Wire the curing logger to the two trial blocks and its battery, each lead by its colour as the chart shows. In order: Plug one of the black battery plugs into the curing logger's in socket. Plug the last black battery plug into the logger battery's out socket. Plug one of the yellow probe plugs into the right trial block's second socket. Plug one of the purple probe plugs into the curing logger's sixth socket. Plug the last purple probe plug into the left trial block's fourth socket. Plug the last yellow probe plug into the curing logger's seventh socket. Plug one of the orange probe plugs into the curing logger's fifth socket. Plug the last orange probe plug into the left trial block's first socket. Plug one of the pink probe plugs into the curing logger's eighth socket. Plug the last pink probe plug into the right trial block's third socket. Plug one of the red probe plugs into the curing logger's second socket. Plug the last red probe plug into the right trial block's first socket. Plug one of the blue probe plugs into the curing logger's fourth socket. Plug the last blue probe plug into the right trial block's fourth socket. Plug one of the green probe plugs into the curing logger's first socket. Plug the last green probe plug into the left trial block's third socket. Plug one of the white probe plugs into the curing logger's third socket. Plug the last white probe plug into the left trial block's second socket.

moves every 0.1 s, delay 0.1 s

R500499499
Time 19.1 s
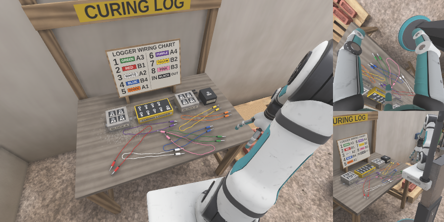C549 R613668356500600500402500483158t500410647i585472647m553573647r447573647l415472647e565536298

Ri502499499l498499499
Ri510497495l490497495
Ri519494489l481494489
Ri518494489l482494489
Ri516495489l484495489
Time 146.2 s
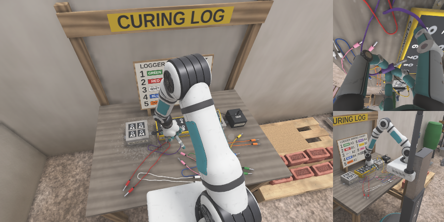C549 R513711380532594508556474579012t500486631i588471645m508512631r493511631l411471645e515561333

R471499499490468489500
R469499499488469488500
R467499500487469488500
R465502503487471488500
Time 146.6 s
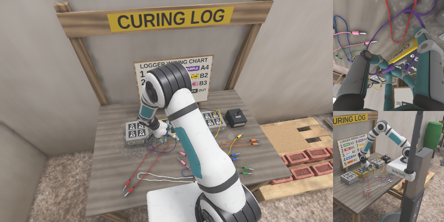C549 R500711381544589511508484598012t500486631i588471645m508512631r493511631l411471645e503566331

R467507512490477491500
R473513520492483494500
R484517521495491497500
R492519517499497499500
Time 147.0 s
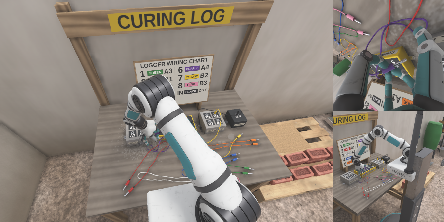C549 R487715387551585513475500597012t500486631i589471645m508512631r493511631l411471645e493577332

R496518509
R497514502
R495506498500500503500
R492498497499500505500
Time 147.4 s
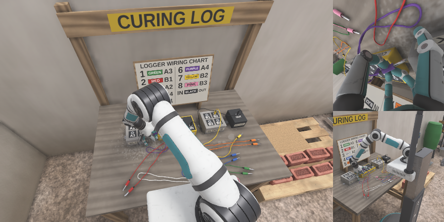C549 R485722391552585513475500597012t500486631i589471645m508512631r493511631l411471645e491586335

R492492497498500509500
R494490498497500513500
R495491498496500515500
R495492498495500516500
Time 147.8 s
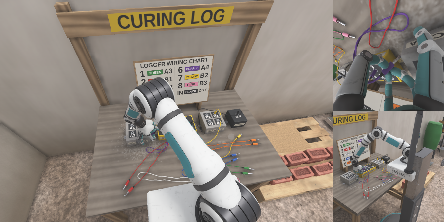C549 R481720390538592510475500597012t500486631i589471645m507512632r493511631l411471645e493581334

R494493498496500516500
R494493498496500515500
R495495497496500512500
R496494498498500509500
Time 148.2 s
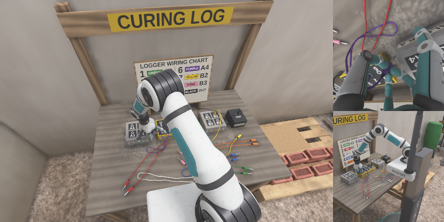C549 R477717389516599504474500597010t500487631i589471645m507509630r493511631l411471645e500574335

R498487499499500506500
R499479501499500502500
R491477505500501496500
R481480510502501493500
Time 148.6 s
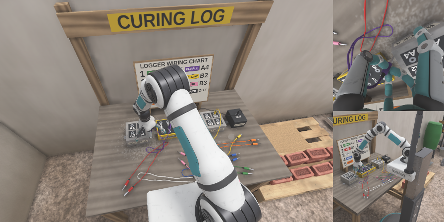C549 R475711389511599503475500597009t500487631i589471645m506509629r493511632l411471645e503570334

R478491511502501494500t500503498m500500501r502496498
R481501510501501496500
R489504506
R496501502t500504498
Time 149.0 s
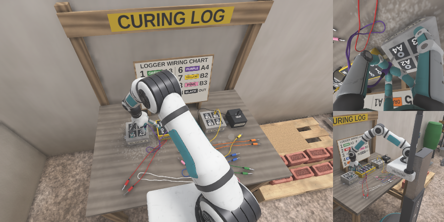C549 R467709394519598504476500597010t500487631i589471645m507509630r492511632l411471645e498574333

hold
hold
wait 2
Rm499499499r503495496
hold
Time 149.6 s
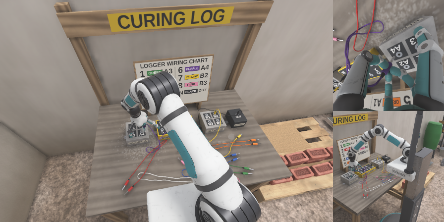C549 R466709394519598504476500597010t500487632i589471645m507509631r492511632l411471645e497575333

R502499499
hold
hold
R501499500
hold
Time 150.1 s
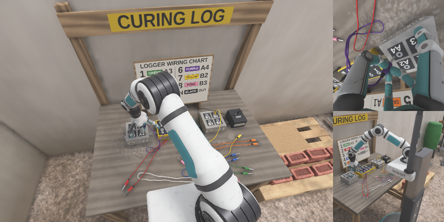C549 R466709394518598504476500597010t500487632i589471645m507509631r493511632l411471645e497575333

R500501500
R496507502500500501500
R491514505500500502500
R494513506500500502500
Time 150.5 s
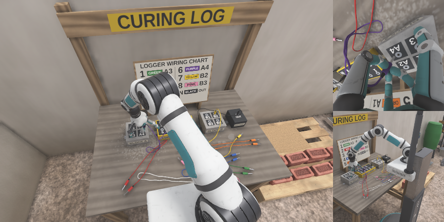C549 R465711395518598504476500597010t500487632i589471645m507509631r493511632l411471645e496577334

R500508504
R503505503
R502504502
R500502500
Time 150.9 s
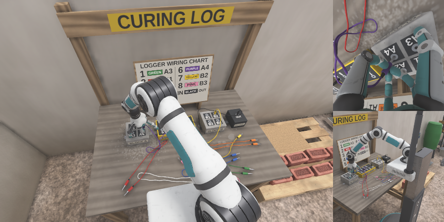C549 R464716397516599504476500597010t500487632i589471645m507509630r493511632l411471645e495581336

R498501499
R495502499500500501500t500505497m498498499r504494496
R493502498499500502500t500506496r504494495
R494503498499500503500m498498498r504493495
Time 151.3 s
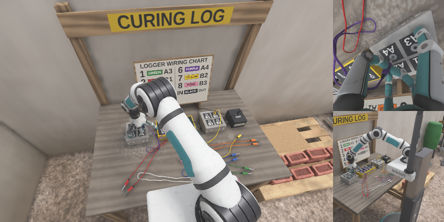C549 R463716398516599504476500597009t500487632i589471645m507509630r493511632l411471645e495582336

R495503499499500503500
R498502500500500502500
hold
R501500499500500501500
